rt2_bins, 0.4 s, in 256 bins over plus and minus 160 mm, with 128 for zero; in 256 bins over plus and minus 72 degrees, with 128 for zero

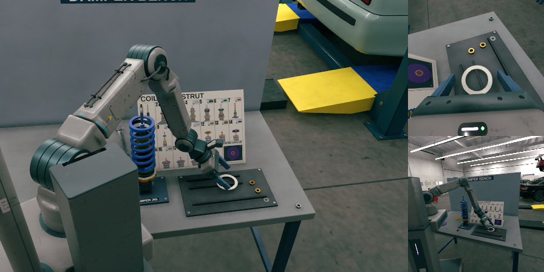R 89 -581 49, -46 -53 -71, -75 66 0, 99. Base. Camera -647 177 1053, 60 -51 -62, -61 -79 6

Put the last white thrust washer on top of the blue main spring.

0 127 127 115 128 128 128 27 128 128 128
